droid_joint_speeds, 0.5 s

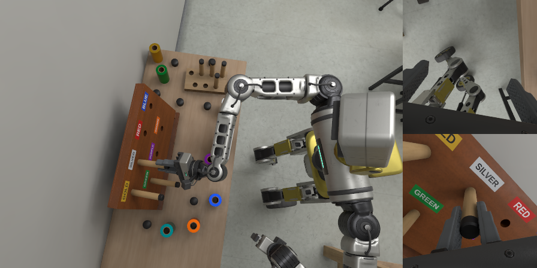R joints 95 11 -101 83 23 -85 42, 644 -51 272, 92 -27 -30, 9 -60 79, 21. L joints 84 79 -77 136 95 -96 104, 299 280 181, 0 0 -100, 73 -68 0, 110. Torso joints 408. Base. Camera 512 80 1228, -3 -23 -97, -99 13 0

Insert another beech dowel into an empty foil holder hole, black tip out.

[0.00, 0.00, 0.00, 0.02, -0.01, -0.02, 0.01, 0.62, 0.00, 0.00, 0.00, 0.00, 0.00, 0.00, 0.00, 0.00, 0.000, 0.001, 0.000, 0.000]
